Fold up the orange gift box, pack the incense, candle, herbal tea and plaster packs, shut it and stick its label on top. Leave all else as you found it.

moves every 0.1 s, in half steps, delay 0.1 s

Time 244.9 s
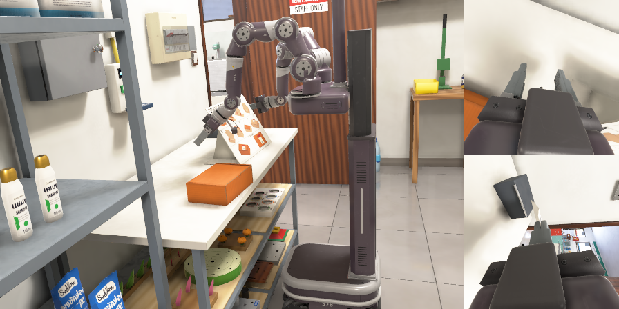C515 R507597858410521539481402509000e569518819 L452602690430571512517500599056e511495679

R604510507502530500500
R604508503502530500500
R584504502500524498500
R558502499498516498500
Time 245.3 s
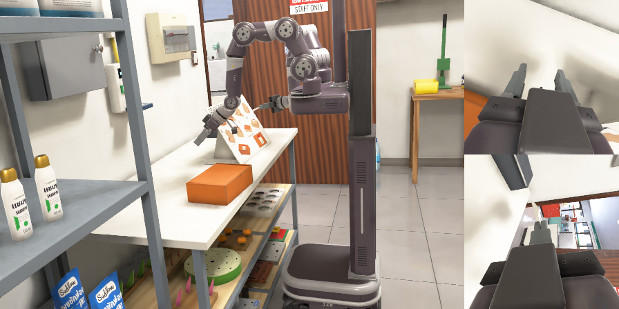C515 R532598860422520559484402512000e580518820 L452602690430571512517500599056e511495679

R530502499
R510500500500504500500
R502498500
hold
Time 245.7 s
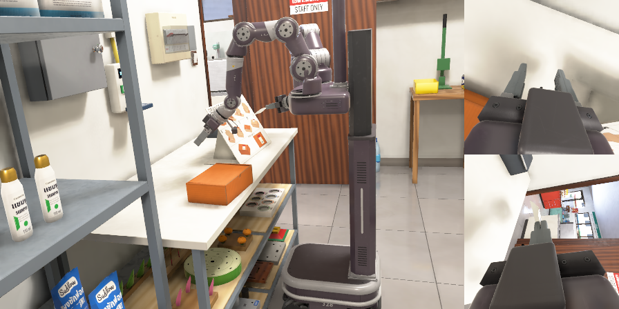C515 R540599860426521564484402514000e584518820 L452602690430571512517500599056e511495679

hold
B498504499
B494510498
B489517497
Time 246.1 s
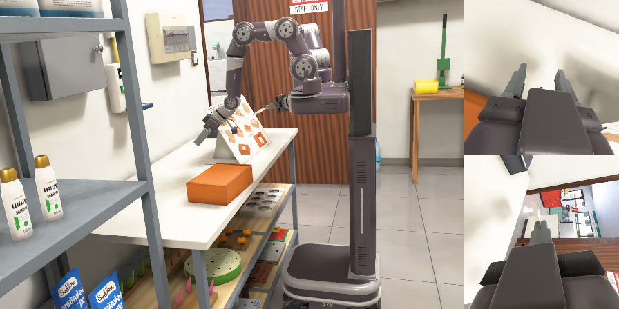C515 R540599860427521565484402514000e584518819 L452602690430571512517500599056e511495678

B485524496
B481531495
B477536494
B474542493
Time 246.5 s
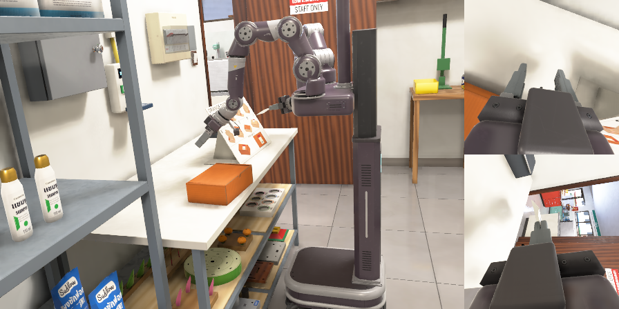C515 R545599849428521566484402515000e588518807 L454602679431571513518500598056e513495668

B471547492
B469551491
B467554490
B466557490
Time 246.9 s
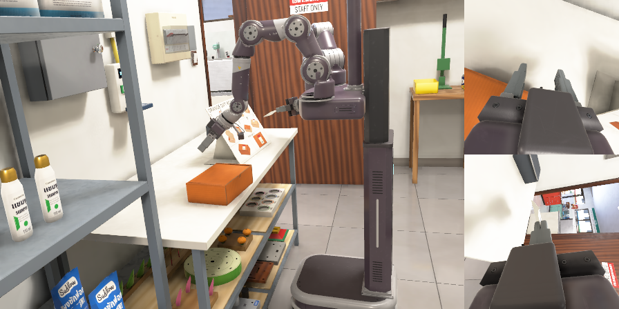C515 R552599830429521567485402515000e596518784 L458602662431571514520500598056e517495646

B464559490
B464559490
B464559489
B465558490
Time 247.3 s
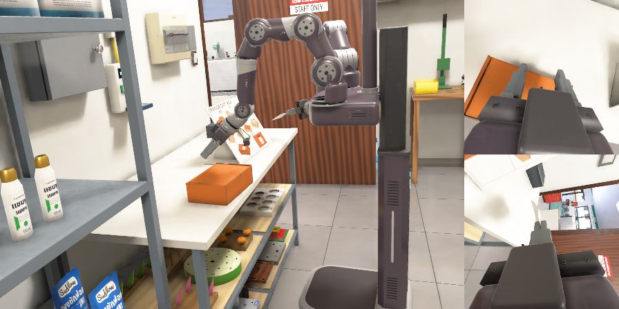C515 R563599798431521569485402515000e604518755 L464602634431571517524500597056e522495620

B465556490
B467553491
B470550491
B472546492
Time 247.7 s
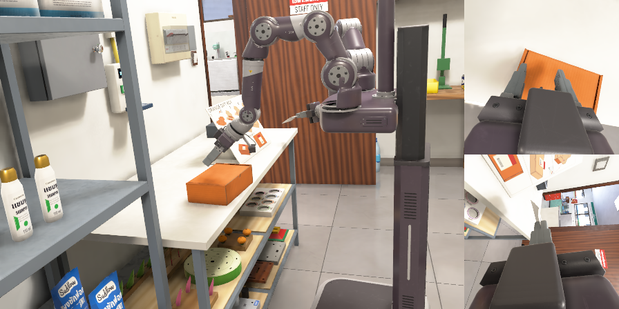C515 R572599771434521572486402516000e612518726 L468602610432571519527500596056e525495593

B475540493
B478535494
B482529495
B487522496
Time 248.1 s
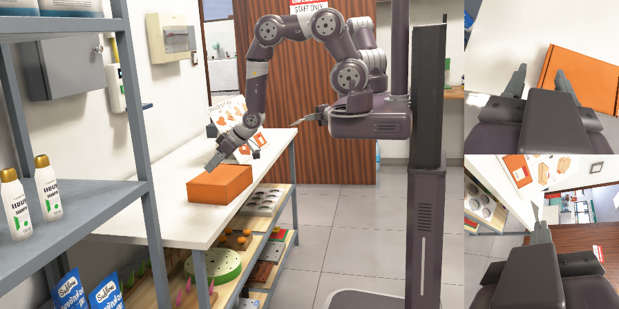C515 R578599750435521573486402516000e617518705 L470602591432571520529500596056e527495574

B491515497
B495508499
hold
hold
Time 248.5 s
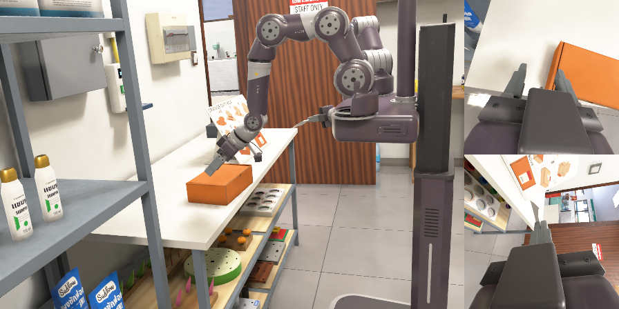C515 R580598742436521574486402516000e619518696 L471602584433571521530500595056e528495566

hold
hold
hold
R478494493 L496498504500506500460
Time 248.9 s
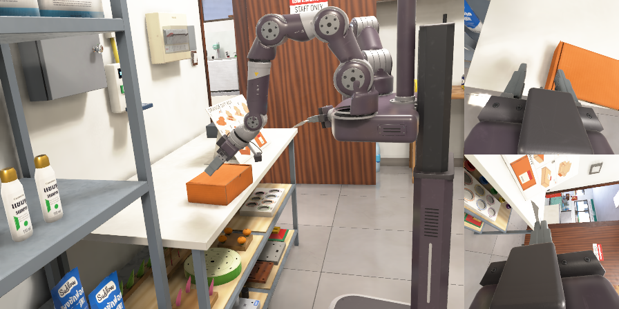C515 R580599743436521574486402516000e619518696 L471602585433571521530500596056e528495566

R450492492 L489498513500514500460
R423490487500498500500 L479498523500532500460
R405486480500494500500 L475498531498552498477
R401482470500492500500 L477496529498560498500
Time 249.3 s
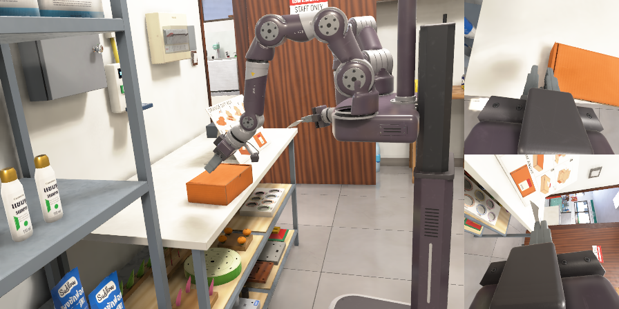C515 R570598741435521573486402516000e609517695 L468602588436571529542501591014e526496565

R406480460500492500500 L479494527498562498500
R412480452500492500500 L481492527498562498500
R416480446500490500500 L483492527498562498500
R419478437500490500500 L487494531500562498500
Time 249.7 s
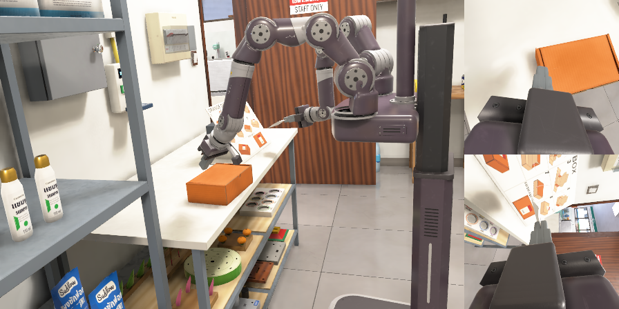C515 R549594733431522569485402516000e592513687 L463601595456573553577501563000e518497559

R423478431500490500500 L493496532500562498500
R427478425502490500500 L499498534498562498500
R431476423502490502500 L502498536498562500500
R436478419500490502500 L504500538498558500500
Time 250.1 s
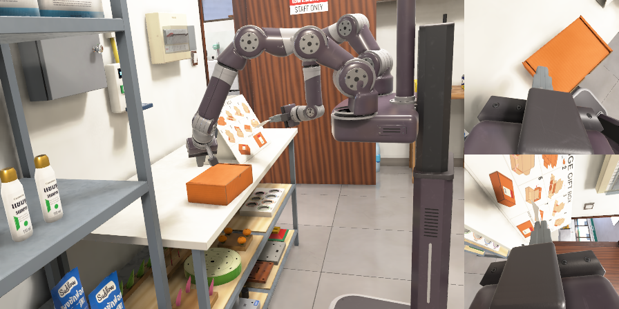C515 R531590718427522564484402514000e580509676 L461601603485574566598501521000e510502558

R440478417500490500500 L506502536498552498500
R444480414500492500500 L503500528500532498500
R446480412500492500500 L501500518
R448482408500490500500
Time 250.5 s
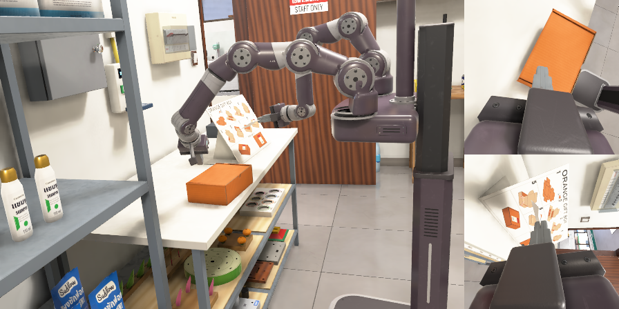C515 R517585700423521560483402513000e571505661 L461601610511575566599499485000e505512562

R452484406500490502500 L502496502500498502500
R454486406500490502500
R456488406500490500500
R458490404500490500500
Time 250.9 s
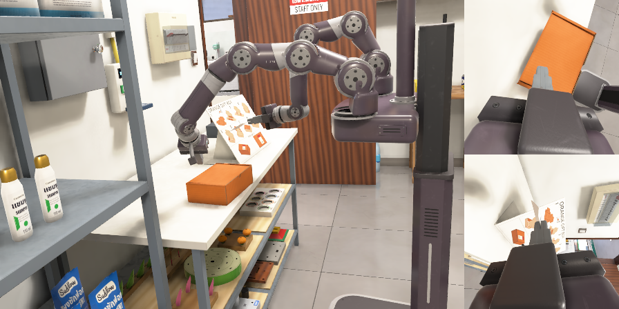C515 R506582679419521554483402512000e566502645 L461601611510575566599500485000e505512563

R460492402500490500500
R462496402500490500500
R464500404500490500500 L502498502
R466506403500490500500
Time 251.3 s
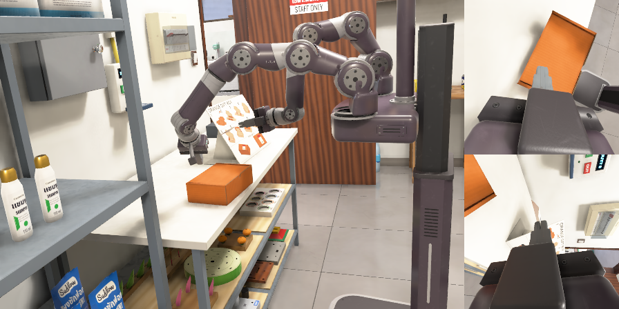C515 R497581657415521549482402511000e564502629 L461601611510574566599500485000e505512563

R468512403500490500500
R470522405498490500500
R470532409498492500500
R475548421500494500500
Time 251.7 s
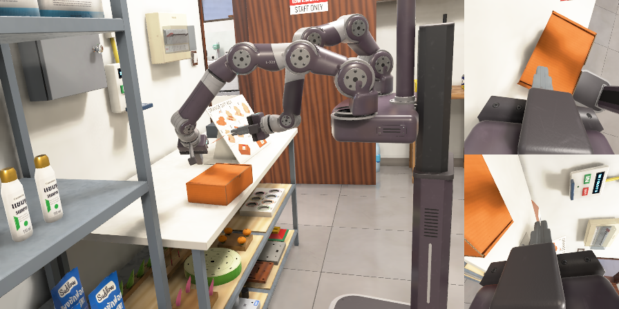C515 R489584635412521543481402510000e562507616 L460601611510574566599500485000e505512563

R481560437500494500500
R493556466
R502546490
R504524502
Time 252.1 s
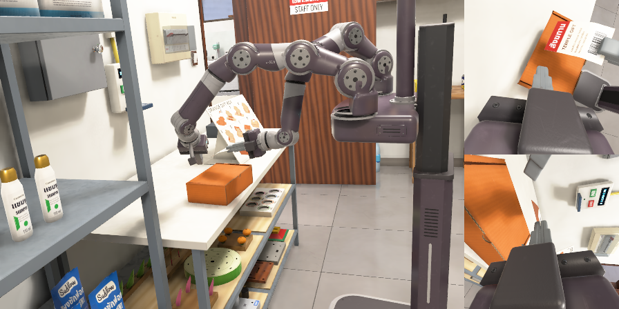C515 R485596621411521541481402509000e560519607 L460601611510574566599500485000e505512563

hold
R502498502
hold
hold
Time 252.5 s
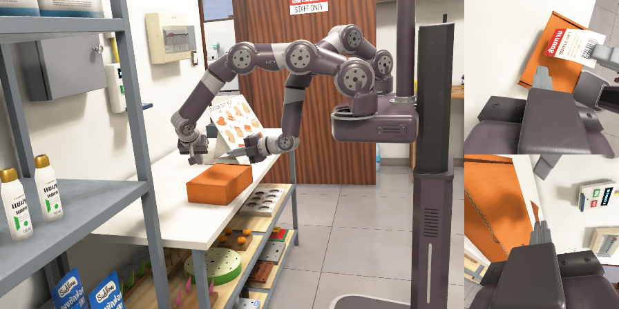C515 R485599621411521540481402509000e559522607 L461601611510574566599500485000e505512563

hold
hold
R502498504
L504496502
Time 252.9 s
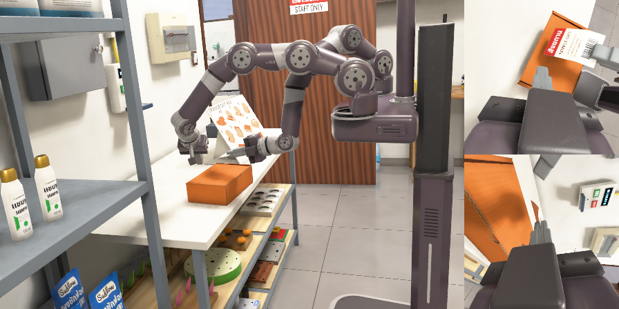C515 R485599621411521540481402509000e559522607 L460601611510574566599500485000e505512563

hold
L502498502
hold
R502508496
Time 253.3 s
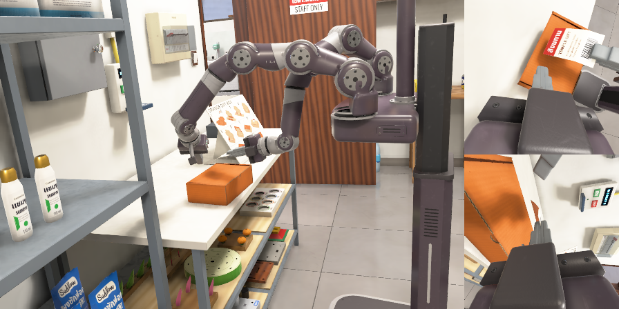C515 R485599621411521540481402509000e559522607 L460601611510574566599500485000e505512563

R500528490500502500500
R499538488
R504536490
R506530494 L507502512
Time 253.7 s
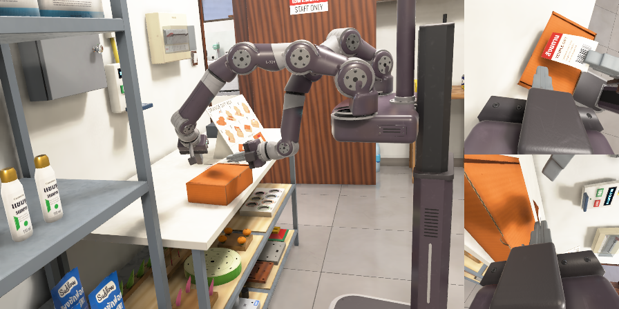C515 R484605620411521541481402509000e559528606 L460601611510574566599500485000e505512563

R508528498 L513510533
R508524500 L518520553500502500500
R508520500 L523526567
R506516500 L525532567
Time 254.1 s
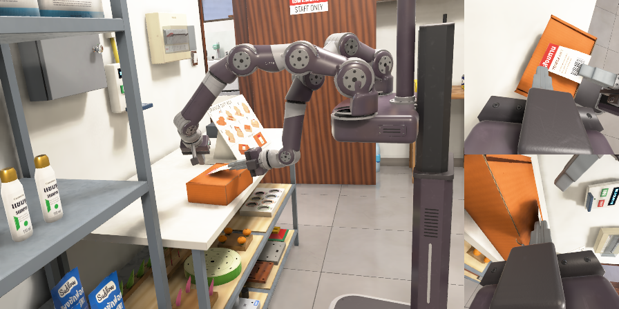C515 R485611619411521541481402509000e559534605 L462604618511574566599500484000e506514567

L520534555
L518536539
L513536523
L509528514
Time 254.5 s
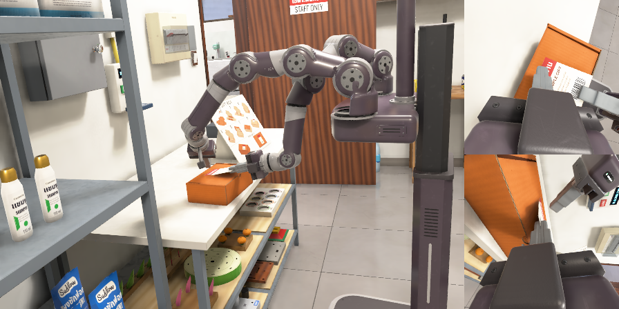C515 R485614619411522541481402509000e559536604 L466612630511575566599499484000e507521575

L504520506
L502512502
hold
hold
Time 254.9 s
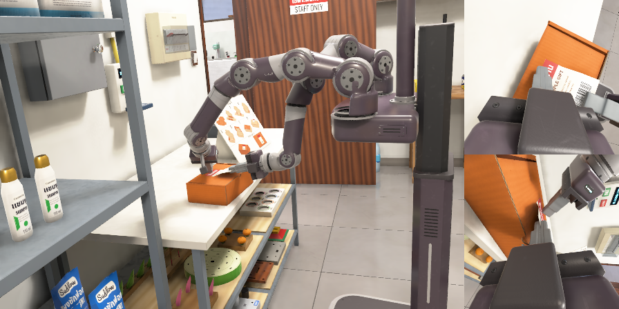C515 R485614619411522541481402509000e559536605 L467616632511574566599500484000e507525576

R502494500500500502519 L504504500
R506490498
R520486493
R531486487500500500505
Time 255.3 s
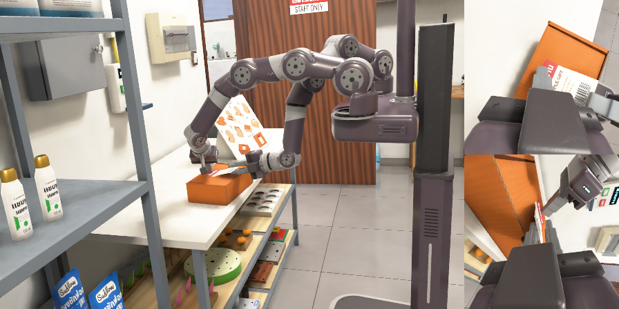C515 R486613618411521541481402509019e559536604 L467616632511574566599500484000e507525576

R537486484
R533484487500498498500
R514486497495490482500
R492488510488482464491
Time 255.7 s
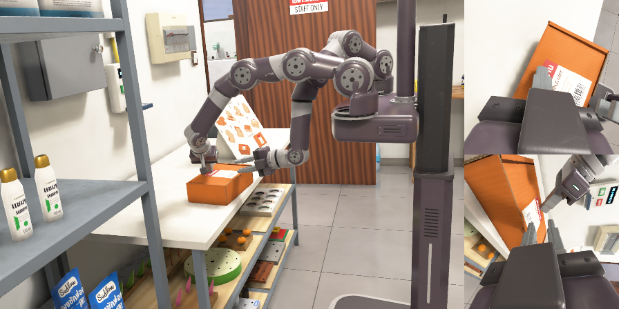C515 R493610615411522540480402509024e562531601 L467616632511574566599500484000e507525576

R481488519486478457500
R479490519486476455485
R477494521486478459500
R473498521489480466495
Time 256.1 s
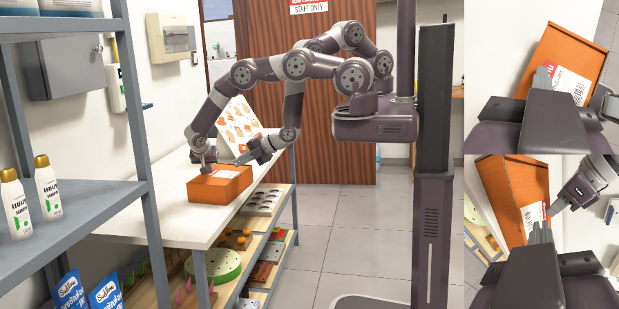C515 R490608617415546526455411512005e559513612 L467616632511574566599500484000e507525576

R465512524493488478500
R461524522
R475528513
R492524504
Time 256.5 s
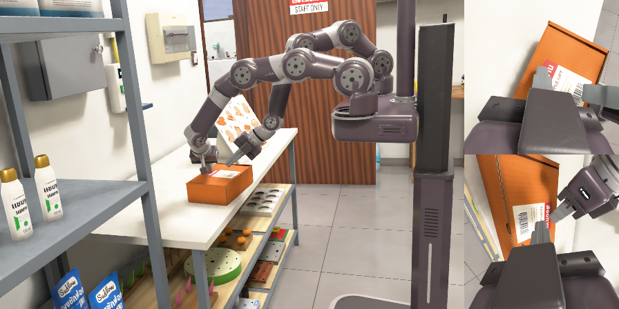C515 R481611622425565513436424511000e556511621 L467616632511574566599500484000e507525576

R500524502
R504522500
R516516495
R526508489
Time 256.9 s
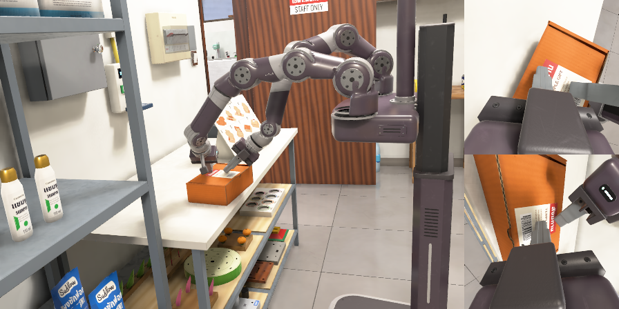C515 R480616623425565513436424511000e554517621 L467616632511574566599500484000e507525576

R531502487
R531502487
R520502491
R510502498
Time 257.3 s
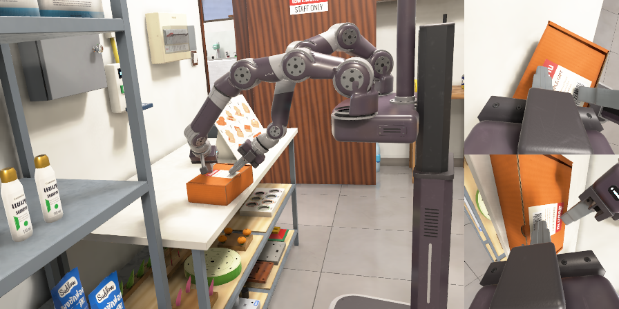C515 R486617620424564513437423511000e555516619 L467616632511574566599500484000e507525576

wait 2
R504504500
R504506500
L512504495
R504506500 L520506491
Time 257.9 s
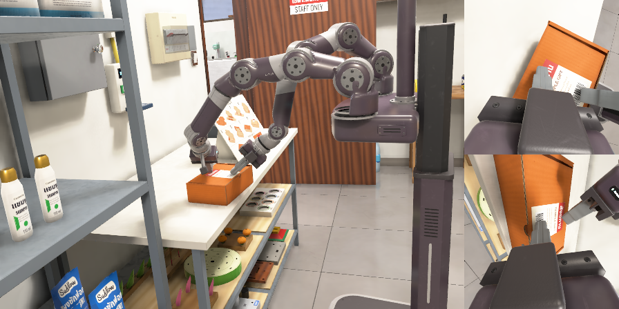C515 R486617620424564513437423511000e556516618 L467616632511574566599500484000e507525576

L526506489
L528506489
L526508491
L526508491
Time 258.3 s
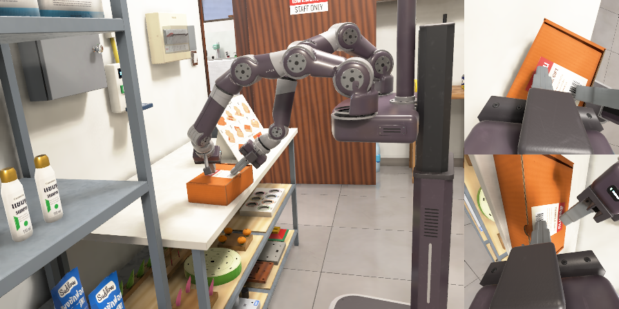C515 R486617620424564513437423511000e556516618 L470616630510574566599501484000e507522576

hold
L514508495
hold
hold
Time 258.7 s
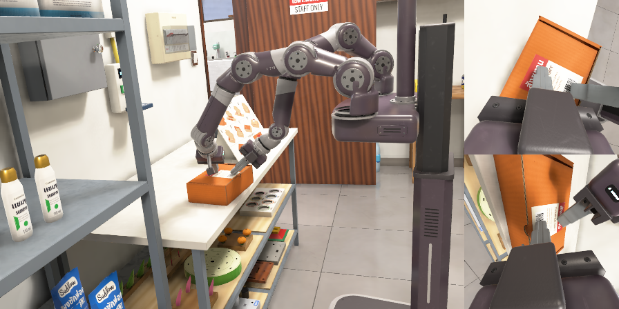C515 R486617620424564513437423511000e556516618 L473617629510574567599501484000e508520575

R504480502500500498510 L508482498498502498510
R506452500500500498539 L508454496498502498538
R520422497 L501422484
R540410494500500500529 L501408468500500500528
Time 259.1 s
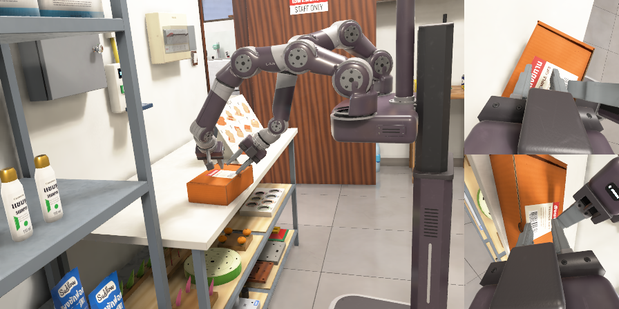C515 R487613620425565513436424511037e557511619 L473612629511574566599500484038e509516575

R552412492 L498408458
R552424492500500500528 L496418456500500498529
R538444494 L495440466
R524464499 L497464478
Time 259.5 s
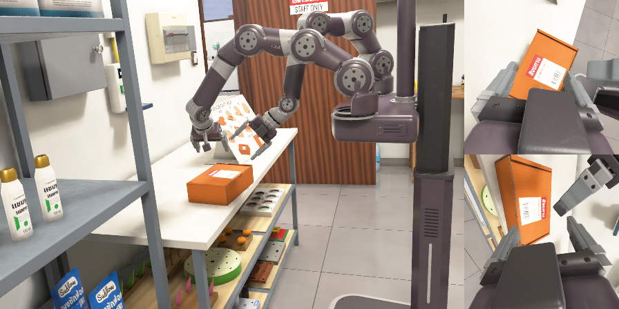C515 R497594618425564512436424511093e566493618 L472594620510574566599500484094e512500569

R512482499 L500482492
L502492498
hold
hold
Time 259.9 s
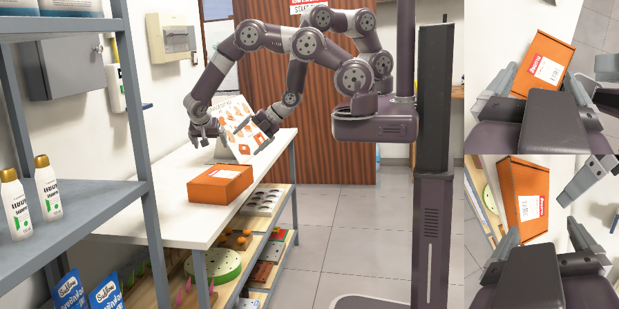C515 R500590618425565513436424511094e570489618 L471589617511574566599500484094e513497567

hold
R502498502
hold
hold
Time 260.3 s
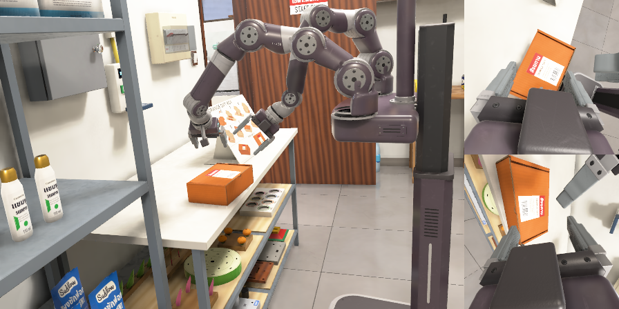C515 R500590618425565513436424511094e570489618 L471589617511574566599500484094e513497567

hold
hold
hold
hold
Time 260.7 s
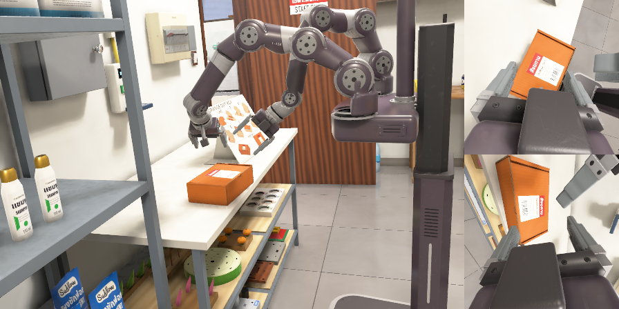C515 R500590618425565513436424511094e570489618 L471589617511574566599500484094e513497567

done
